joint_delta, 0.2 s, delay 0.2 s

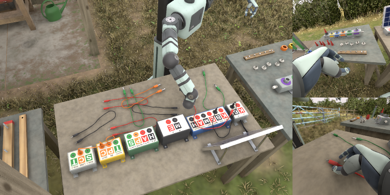R joints 95 55 41 68 51 -74 -124, 360 -338 26, -65 28 -70, 40 92 0, 18, tips 12 18 104, 12 61 105, 6 36 62, -8 34 55. L joints 170 20 -68 127 -56 -24 -23, 346 374 252, 6 -54 -84, -99 -12 0, 14, tips 13 -20 104, 13 -58 105, 6 -37 62, -9 -34 55. Torso joints 713. Base. Camera 761 -1199 1238, -39 43 -81, 74 67 0

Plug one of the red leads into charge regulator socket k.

R474512518513483523507500t500500500i500499500m500500499r500500499 L500500500500500500500499t500500500i500500500m499500500r500500500 B500500500
